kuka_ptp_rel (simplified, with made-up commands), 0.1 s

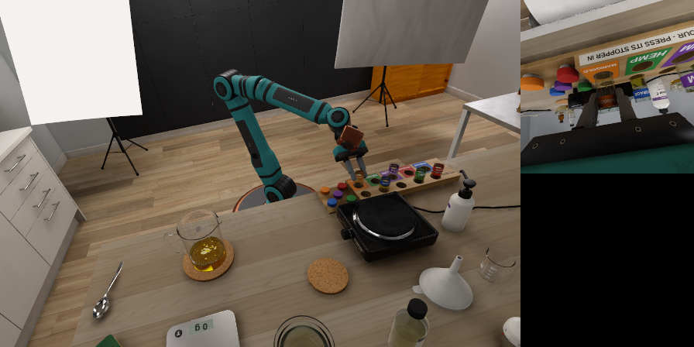R joints -36 -28 131 -47 44 65, 484 171 972, 79 -5 -62, 6 100 0, 31. Base. Camera 1166 -327 1603, -79 17 -59, 28 95 -12

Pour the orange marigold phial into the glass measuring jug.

GRIP(21.3)
